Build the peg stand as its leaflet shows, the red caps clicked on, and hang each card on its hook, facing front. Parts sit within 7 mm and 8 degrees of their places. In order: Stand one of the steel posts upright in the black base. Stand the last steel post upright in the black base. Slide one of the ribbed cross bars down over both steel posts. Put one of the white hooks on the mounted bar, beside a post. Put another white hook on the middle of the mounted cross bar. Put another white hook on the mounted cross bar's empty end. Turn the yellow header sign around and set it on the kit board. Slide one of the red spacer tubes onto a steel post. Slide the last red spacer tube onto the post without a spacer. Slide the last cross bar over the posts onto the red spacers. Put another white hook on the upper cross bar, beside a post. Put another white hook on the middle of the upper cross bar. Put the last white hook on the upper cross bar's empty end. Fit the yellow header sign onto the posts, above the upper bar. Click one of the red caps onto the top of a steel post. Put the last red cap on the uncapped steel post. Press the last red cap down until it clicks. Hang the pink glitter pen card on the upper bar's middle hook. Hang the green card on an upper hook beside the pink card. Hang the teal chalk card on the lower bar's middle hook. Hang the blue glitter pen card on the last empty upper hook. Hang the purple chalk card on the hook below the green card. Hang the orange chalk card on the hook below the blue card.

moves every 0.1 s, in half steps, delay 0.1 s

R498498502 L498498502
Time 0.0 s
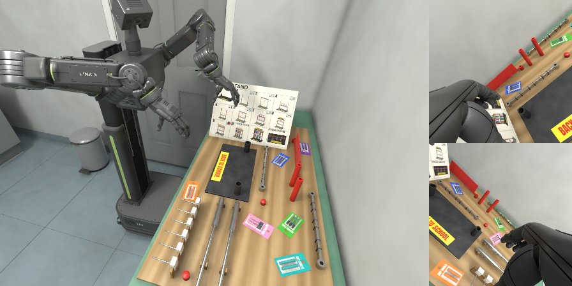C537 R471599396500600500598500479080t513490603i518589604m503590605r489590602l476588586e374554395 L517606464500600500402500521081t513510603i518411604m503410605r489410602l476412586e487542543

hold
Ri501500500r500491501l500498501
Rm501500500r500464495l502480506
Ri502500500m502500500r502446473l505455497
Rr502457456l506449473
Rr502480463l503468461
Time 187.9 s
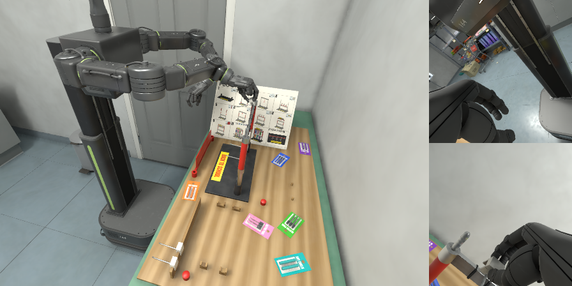C537 R541593449544589489586454478009t512528604i520550605m505550605r492535547l482535543e455559398 L481623492492600495587509549021t512477605i520443606m505443605r492466555l482467550e478566569

hold
hold
hold
R498498500
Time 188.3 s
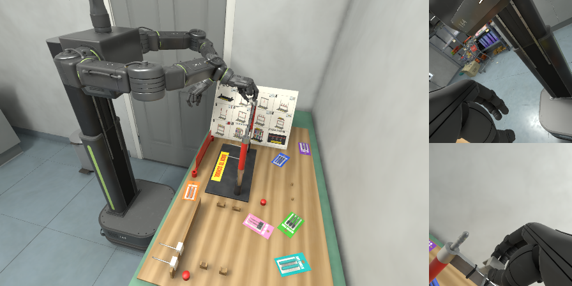C537 R541593448544589489586454478009t512528604i520550605m505550605r491536547l482535543e455559397 L481623492492600495587509549021t512477605i520443606m505443605r492466555l482467550e478566569

hold
R498500500
R498502498
R498504498
R496506498498500498500
R496506500
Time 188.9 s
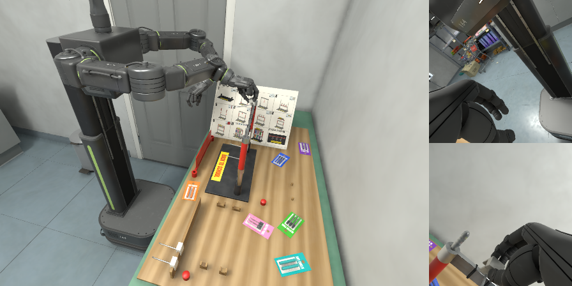C537 R541594448544589488586454478009t512528604i520550605m505550605r491536547l482535543e455559397 L481623492492600495587509549021t512477605i520443606m505443605r492466555l482467550e478566569

R496508500
R498510500
R502508498500500502500
R506502496502500506500
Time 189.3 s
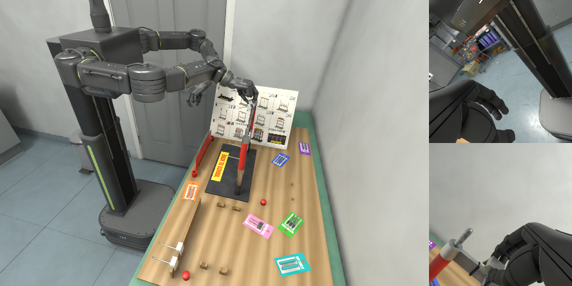C537 R541595448544589488586454478009t512528604i520550605m505550605r491536547l482535543e455560398 L480623492492600495587509549021t512477605i520443606m505443605r492466555l482467550e478566569

R510498495505500518500
R512494495508500529500
R512494495509500537500
R512496495511500539500e512482531
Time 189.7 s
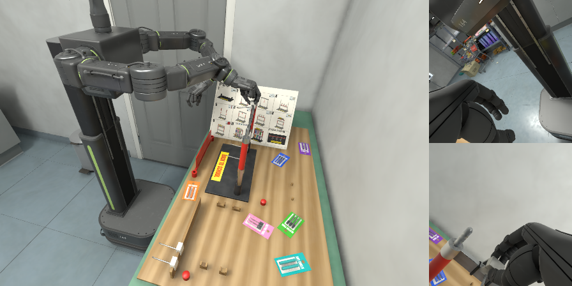C537 R543595448534594490591465477009t512528604i520550605m505550605r491536547l482535543e456559399 L480623492492600495587509549021t512477605i520443606m505443605r492466555l482467550e478566569

R510498495511500539500
R508500497511500535500
R506504498508500529500
R504510498508500525500
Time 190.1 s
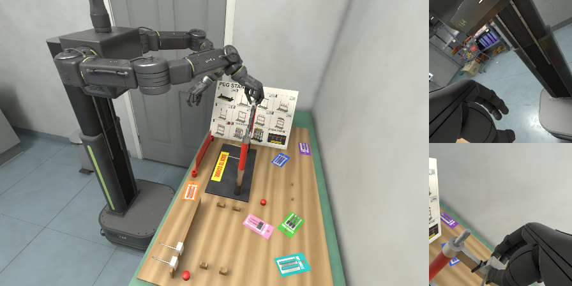C537 R545596448510599497596490475009t512528604i520550605m505550605r491536547l482535543e458557406 L481623492492600495587509549021t512477605i520443606m505443605r492466555l482467550e478566569

R502512498506500520500
R500512498503500514500
R498512498
R496510498
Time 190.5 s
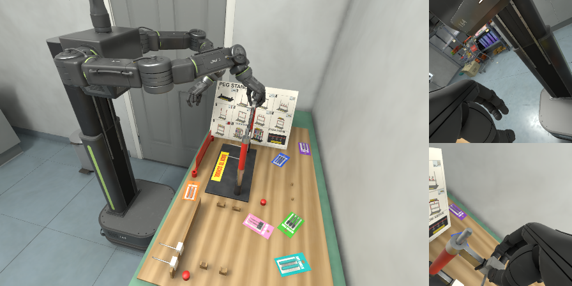C537 R545598447500600499597500475009t512528604i520550605m505550605r491536547l482535543e460558409 L481623492492600495587509549021t512477605i520443606m505443605r492466555l482467550e478566569

R496506498
R496502498500500500500
hold
hold
Rt502513495i499494498m499494497
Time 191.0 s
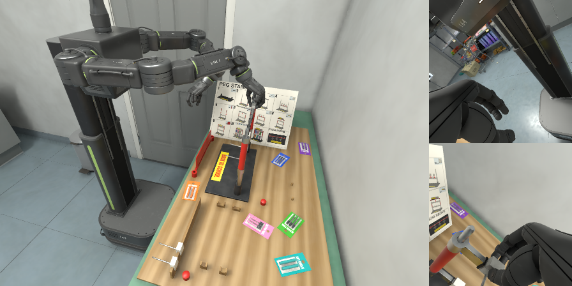C537 R545599447500600499597500475009t512528604i520550605m505550605r491536547l482535543e460558409 L480623492492600495587509549021t512477605i520443606m505443605r492466555l482467550e478566569

Rt501505498i500498499m500498499
Rt500499500i500501500m500501500
Rt500499500i500501500
Rt500498500i500502500m500502500
Rt500498500i500502500m500502500
Rt500495500i500506500m500506500r500500501l500500501
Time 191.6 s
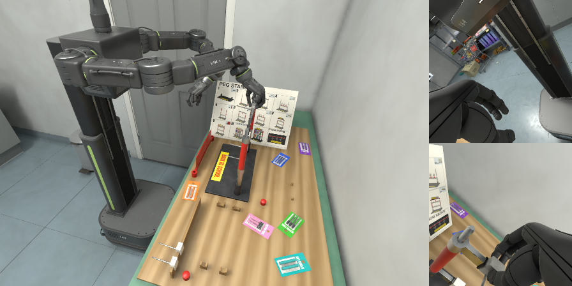C537 R545599447500600499597500475014t512525604i520552605m505552605r491536547l482535543e460558409 L481623492492600495587509549021t512477605i520443606m505443605r492466555l482467550e478566569

Rt500497500i500505500m500505500r500499504l500498502
Rr500499503l501497503
Rr500499505l500499503
Rt500498501i500502500m500502500r500500503l501500502
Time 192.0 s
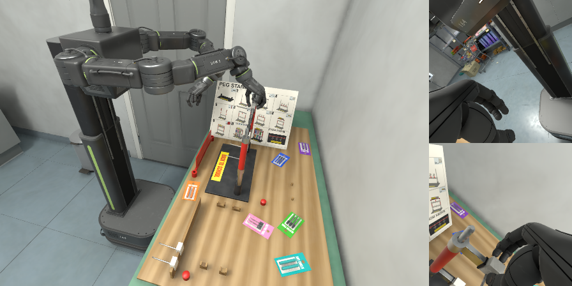C537 R545599447500600499597500475022t512522604i520557605m505557605r491535550l482533545e460558409 L481623492492600495587509549021t512477605i520443606m505443605r492466555l482467550e478566569

R498484498t500496501i500503500m500503500r500500503l500500502
R496468498i500503500m500503500e500478506
R496442498r500500502l500500501e497454508
R489424493498498496500l501500501e494456496
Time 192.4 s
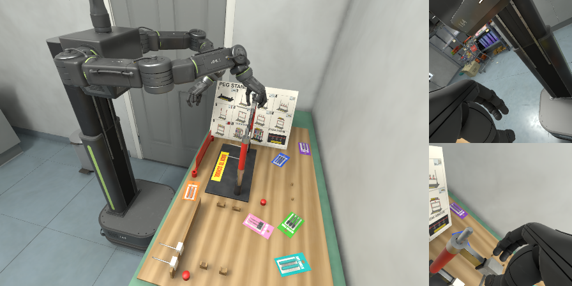C537 R545596447500600499597500475028t512519605i520560605m505560605r491535553l482533548e459555409 L481623492492600495587509549021t512477605i520443606m505443605r492466555l482467550e478566569

R467430464493494486500l501500501e476466446
R443452432486490477500r500499501l500500501e454482395
R420486404484488473500l500500502e433496365
R412512392486488473500e419508362
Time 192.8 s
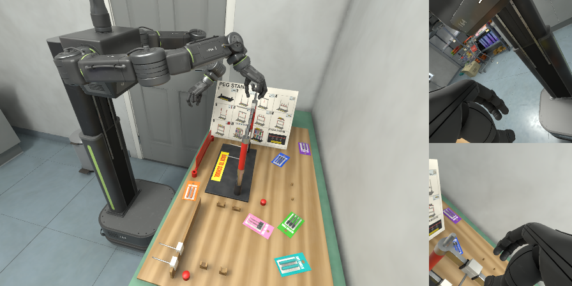C537 R541587443506600496597493478029t512518605i520560605m505561605r491535555l482533549e456550401 L481623492492600495587509549021t512477605i520443606m505443605r492466555l482467550e478566569

R411532390488490477500
R414540392489490481500
R416546394491492487500
R418548394491494489500
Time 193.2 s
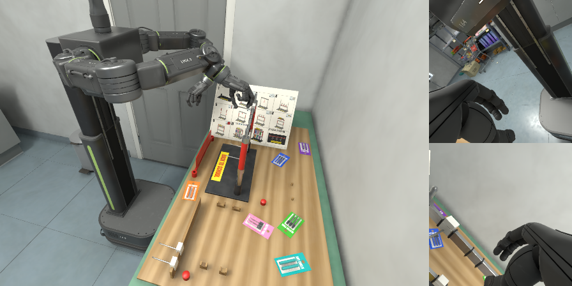C537 R526591422524596488596475486029t512518605i520560605m505561605r491534555l482533550e437554374 L480623491492600495587509549021t512477605i520443606m505443605r492466555l482467550e478566569

R422552392493496492500e394530420
R423554390496496494500
R425554389
R428554391500500500500
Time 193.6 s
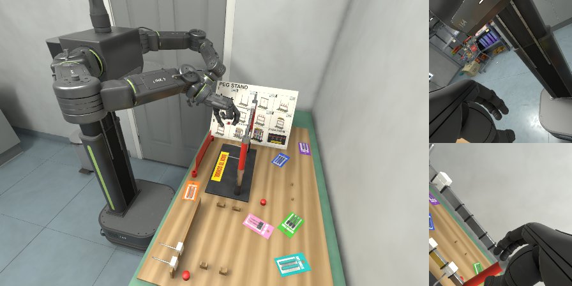C537 R515598406529595485595469490029t512518605i520560605m505561605r491534555l482533550e423558364 L480623491492600495587509549021t512477605i520443606m505443605r492466555l482467550e478566569

R431554391502502504500
R435554389504502506500
R437556388505504508500
R439554386505504510500
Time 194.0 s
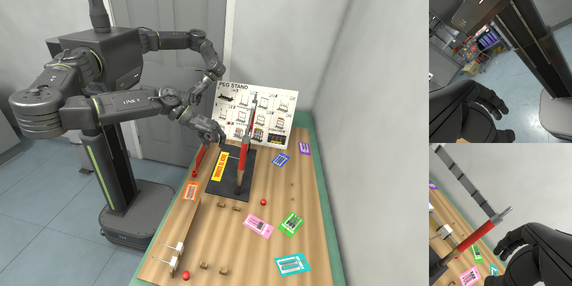C537 R502609384528595487595471489029t512518605i520560605m505561605r491534555l482533550e400564355 L480623491492600495587509549021t512477605i520443606m505443605r492466555l482467550e478567569

R441556388507506512500
R443556386509506513500e441500492
R447560388509508513500
R451560387509508515500
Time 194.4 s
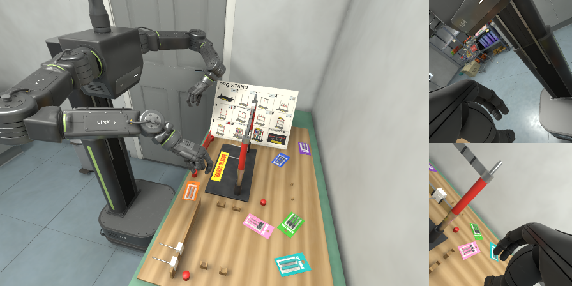C537 R492619365521597490596478485029t512518605i520560605m505561605r491534555l482533550e388565354 L480623491492600495587509549021t512477605i520443606m505443605r492466555l482467550e478566569

R453566389509508515500
R458570391509508517500
R462578397509508515500
R469584404509508515500
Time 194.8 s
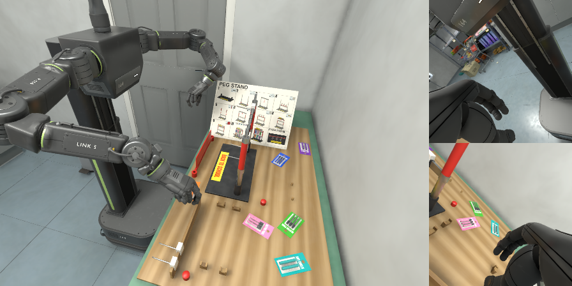C537 R485631346511599496597489480029t512518605i520560605m505561605r491534555l482533550e386566354 L480623491493600495587509549021t512477605i520443606m505443605r492466555l482467550e478566569

R478584425507506512500
R486580447505506510500
R492568469
R495552484500502504500
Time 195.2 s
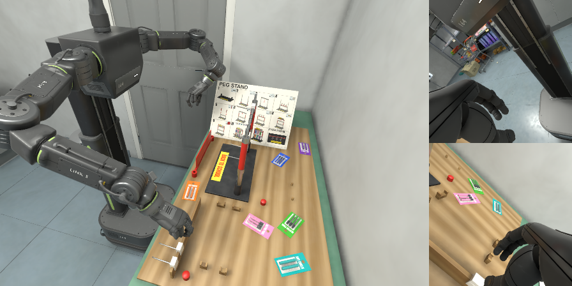C537 R481644334504600500597496476029t512518605i520560605m505561605r491534555l482533550e391568354 L480623491493600495587509549021t512477605i520443606m505443605r492466555l482467550e478566569

R498532494
hold
hold
hold
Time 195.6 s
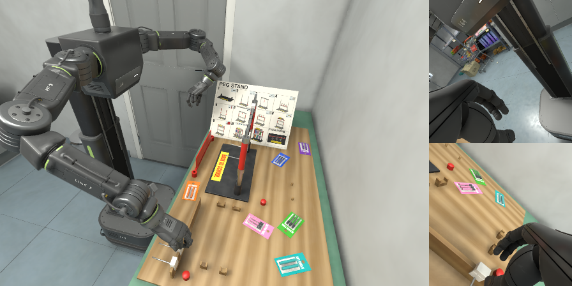C537 R481651332503600500597498475029t512518605i520560605m505561605r491534555l482533550e394571355 L480623491493600495587509549021t512477605i520443606m505443605r492466555l482467550e478566569

hold
hold
R498496506
R499496508
hold
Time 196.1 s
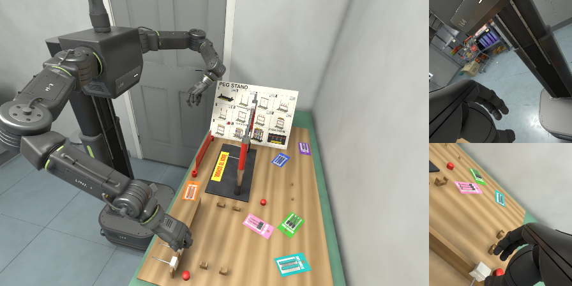C537 R481651332502600500597498475029t512518605i520560605m505561605r491534555l482533550e395571355 L480623491492600495587509549021t512477605i520443606m505443605r492466555l482467550e478566569

hold
hold
R500514502t501502500i500498500m500498500
R502528502498502498500t501506499l500500499e524508502
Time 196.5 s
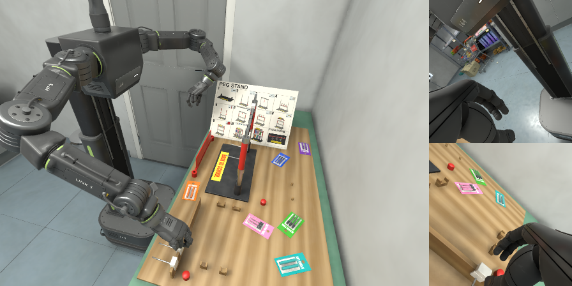C537 R481651332503600500597498475029t512518605i520560605m505561605r491534555l482533550e394571355 L480623491492600495587509549021t512477605i520443606m505443605r492466555l482467550e478566569

R502538502t501510498i499496499m500496499r500500498l500500498
R500534502t500501500i500499500m500499500r501500500l501500500
R498528502t500497500r500500501
R498520502r500500501l500500501
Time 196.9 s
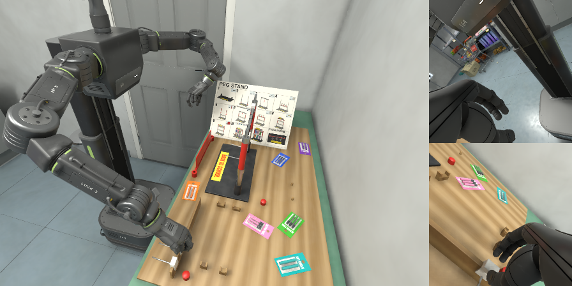C537 R481657332503600499597497475021t513524604i520558605m505558605r492534555l482533549e397572355 L481623491492600495587509549021t512477605i520443606m505443605r492466555l482467550e478567569

R498512502
Rt500499500
hold
Rt500502500i500497500m500497500
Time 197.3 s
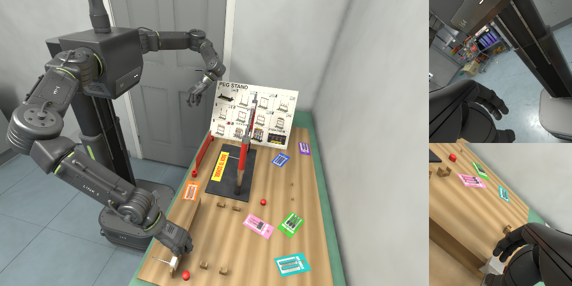C537 R481660332503600499597497475025t513520604i520558605m505558605r492534555l482533550e399574356 L480623491493600495587509549021t512477605i520443606m505443605r492466555l482467550e478567569

Rt500504500i500495500m500495500
Rt500504500i500495500m500495500
Rt500504500i500494500m500495500
Rt500503500i500494500m500495500
Rt500503500i500494500m500495500
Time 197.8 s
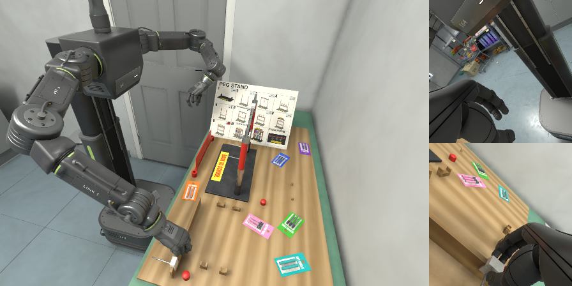C537 R481660332503600499597497475015t513525604i520553606m505553605r492534555l482533550e399574356 L480623491492600495587509549021t512477605i520443606m505443605r492466555l482467550e478567569

Rt500503500i500499499m500499499
Rt500502500i499497499m500498499
Rt500508498i499494498m500495498r500500499l501500499
Rt501514495i498490497m499492496r500500497l501500498
R498498504t501515495m499491496
Rt501515494i498489496m499490496l501500498
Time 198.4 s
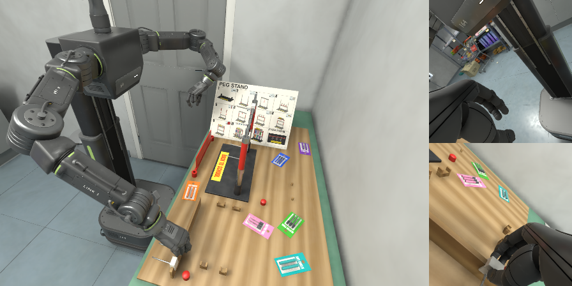C537 R481660332503600499597497475009t513527604i520550606m505550605r492534554l482533549e399574356 L480623491492600495587509549021t512477605i520443606m505443605r492466555l482467550e478567569

Rr500500498l501500498
Rt502515495r500500498
Rm500491496r500500498l500500498
hold
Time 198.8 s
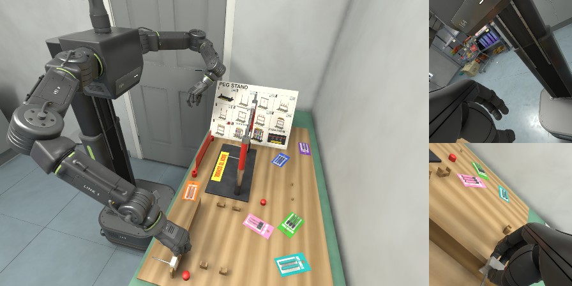C537 R482660332503600499597497475009t513527604i520549606m505550605r492534552l483533547e399574356 L480623491492600495587509549021t512477605i520443606m505443605r492466555l482467550e478567569

Rr500500498l500500498
R496490502
R496474502
R498452506r500501498l500501499
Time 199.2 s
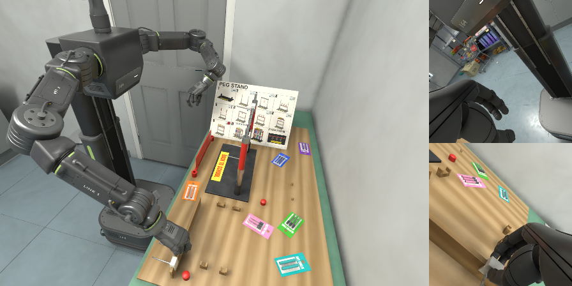C537 R482658332503600499597497475009t513527604i520549606m506549605r492533549l482533544e398573355 L481623491492600495587509549021t512477605i520443606m505443605r492466555l482467550e478567569

R501428514
R508412529502498498500
R516404551502498496500
R526404572504498496500
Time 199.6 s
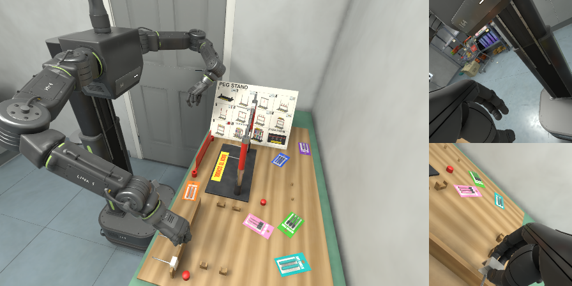C537 R483645336504600500597496475009t513527604i520549605m506549605r492534548l482534544e393569354 L480623491492600495587509549021t512477605i520443606m505443605r492466555l482467550e478567569

R533408588504500494500
R535414596504500494500
R536420600504500494500t502517494i498491497r499501499l500501499e512480499
R538424601504498494500
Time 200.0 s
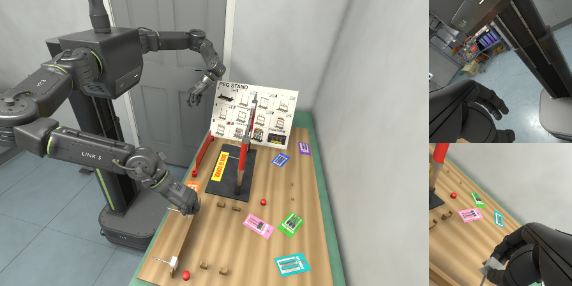C537 R489631351508600501597493475009t513527604i520549605m506549605r492534548l482534543e391566354 L480623491492600495587509549021t512477605i520443606m505443605r492466555l482467550e478567569

R540428603504498494500
R542430605502500494500
R544432605501500492500
R544434605499500490500
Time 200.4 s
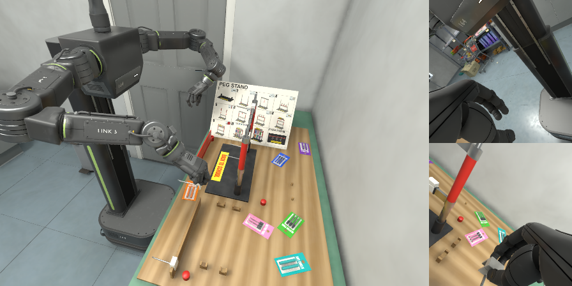C537 R495620366511599502596490475009t513527604i520549606m506549605r491535547l482535543e394564354 L480623491492600495587509549021t512477605i520443606m505443605r492466555l482467550e478566569

R546436605499500490500
R548436605499500490500e569476517
R550438604499500488500
R552438604497500486500
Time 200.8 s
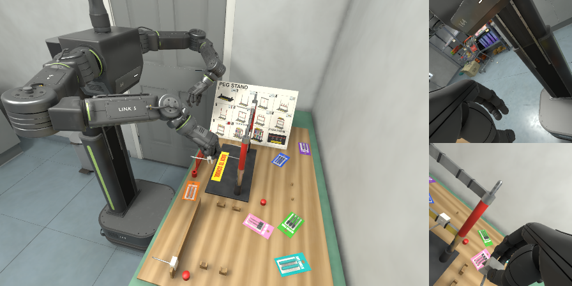C537 R505608386517598502595484475009t513527604i520549606m506549605r491535547l482535543e407560357 L480623491492600495587509549021t512477605i520443606m505443605r492466555l482467550e478567569

R554440604495500486500
R556440604495500484500
R558442604493500485500
R560446602493502483500e592478553
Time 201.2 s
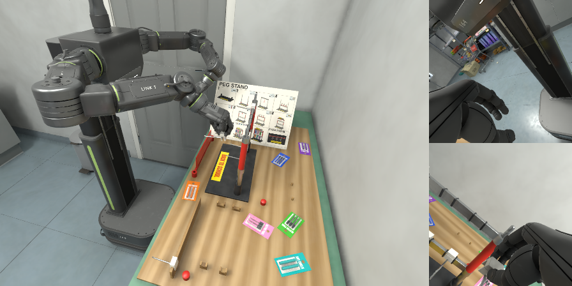C537 R514599401524597499594476475009t513527604i520549606m506549605r491535547l482535543e417558361 L480623491493600495587509549021t512477605i520443606m505443605r492466555l482467550e478567569

R564448601492502481500e593478561
R568452599490502479500e592480569
R571458595488500479500
R569472585489500481500
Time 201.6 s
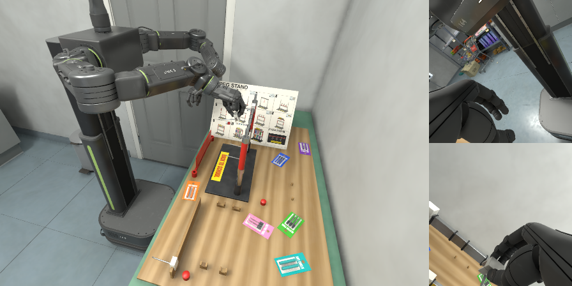C537 R527590420536593493590464476009t513527604i520549606m506549605r491535547l482535543e437553374 L480623491492600495587509549021t512477605i520443606m505443605r492466555l482467550e478566569

R560492572491500483500
R544512549493502485500
R522526526
R507528508
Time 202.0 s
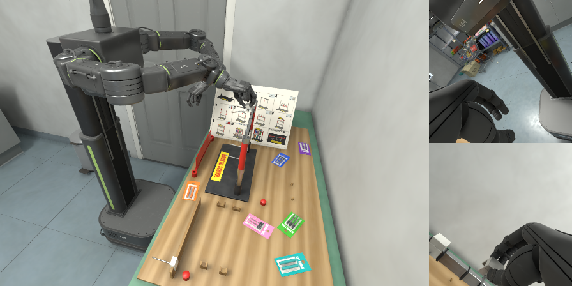C537 R536590430543589488586455477009t513527604i520549606m506549605r491535547l482535543e446555383 L481623492492600495587509549021t512477605i520443606m505443605r492466555l482467550e478566569

hold
R498508498
hold
hold
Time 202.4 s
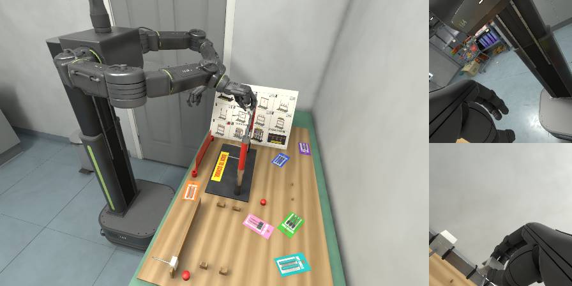C537 R536593430544589488586454477009t513527604i520549606m506549605r491535547l482535543e446557383 L480623491493600495587509549021t512477605i520443606m505443605r492466555l482467550e478566569

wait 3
R496500496
hold
hold
R496498498
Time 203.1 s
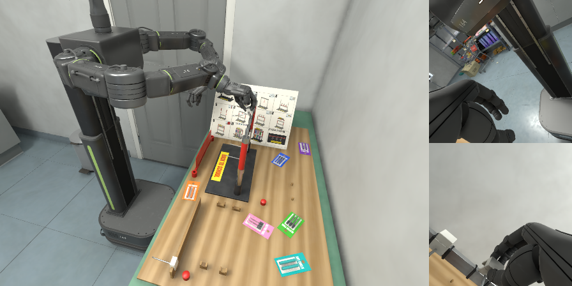C537 R536593429544589488586454477009t513527604i520549606m506549605r491535547l482535543e446557383 L480623492492600495587509549021t512477605i520443606m505443605r492466555l482467550e478566569

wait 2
Rm499493497r500501500
R498500500502500500500
R498502500504498500500
R498506498
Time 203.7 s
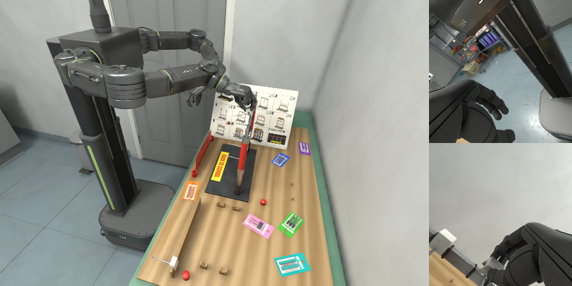C537 R536593429544589489586455477009t513527604i520549606m506549605r491536547l482535543e446557382 L480623492492600495587509549021t512477605i520443606m505443605r492466555l482467550e478566569

R498510498e500500500
R500508498502500500500
R504504498502500502500
R508500497505500510500
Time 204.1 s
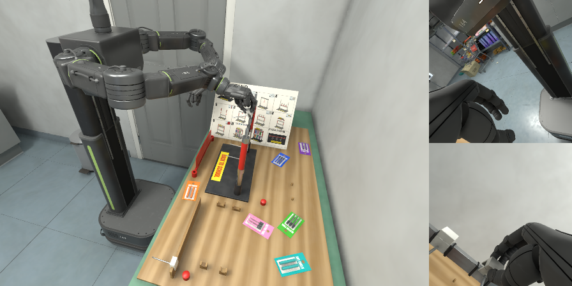C537 R537595429544589491586455477009t513527604i520549606m506549605r491536547l482535543e445557382 L480623492492600495587509549021t512477605i520443606m505443605r492466555l482467550e478566569

R510498495506500524500
R512496497509500533500
R512494497511500539500
R512496497511500541500
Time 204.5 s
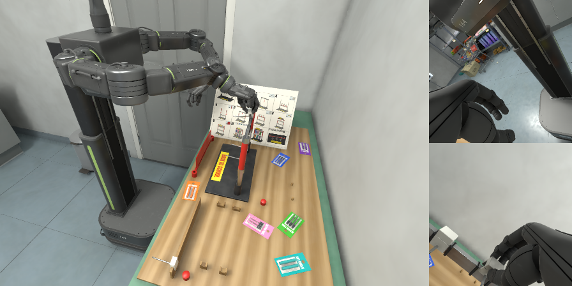C537 R539595428528596495592471475009t513527604i520549606m506549605r491536547l482535543e447555385 L480623492492600495587509549021t512477605i520443606m505443605r492466555l482467550e478566569

R510500497511500539500
R508504497509500533500
R504506500508500527500
R502510500506500522500
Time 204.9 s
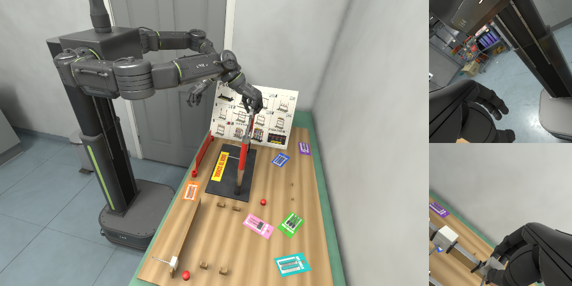C537 R540596428509600500596491474009t513527604i520549606m506549605r491536547l482535543e450554389 L481623492492600495587509549021t512477605i520443606m505443605r492466555l482467550e478566569

R500512498503500516500
R500514500503500510500
R498512498
R498510498500500502500
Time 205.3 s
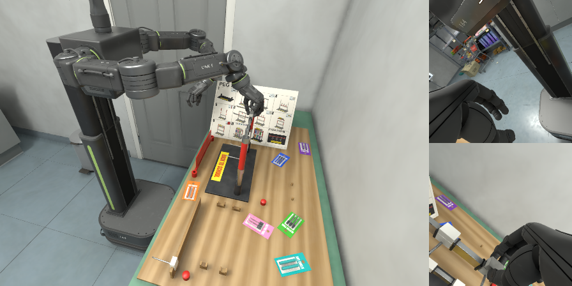C537 R540598428500600502597501474009t513527604i520549606m506549605r491536547l482535543e452555393 L481623492492600495587509549021t512477605i520443606m505443605r492466555l482467550e478566569

hold
R496500500
hold
hold
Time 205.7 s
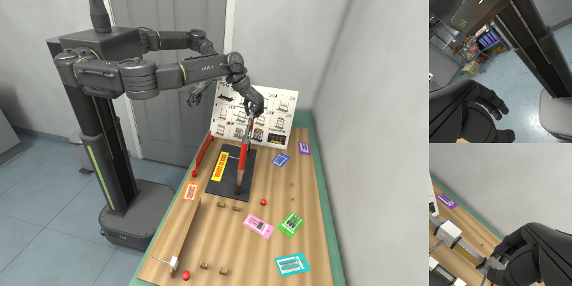C537 R540599428499600502597501474009t513527604i520549606m506549605r491536547l482535543e452555393 L480623492492600495587509549021t512477605i520443606m505443605r492466555l482467550e478566569

hold
Rt502509497i499495498m499496498
Rt500501500i500499500m500499500
Rt500499500i500501500m500501500
Rt500499500i500502500m500502500
Rt500498500i500502500m500502500
